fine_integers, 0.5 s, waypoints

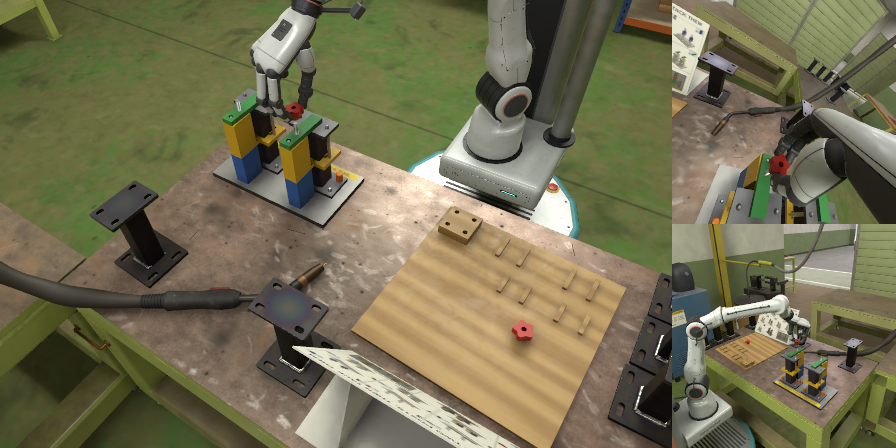R 567 -308 286, 0 2 -100, 95 -31 -1, 26, tips 21 41 176, 35 91 178, 9 86 177, -15 61 79, -31 60 72. Base. Camera 1283 312 981, -53 -39 -76, -54 84 -5
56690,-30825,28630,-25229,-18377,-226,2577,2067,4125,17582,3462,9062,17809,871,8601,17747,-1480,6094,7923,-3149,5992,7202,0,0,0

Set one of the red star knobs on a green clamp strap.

56623,-30662,27552,-25463,-18268,-351,1069,2489,6760,16773,3103,7169,17142,844,7716,17405,-1514,6137,7873,-3083,5983,7203,-2,-6,1
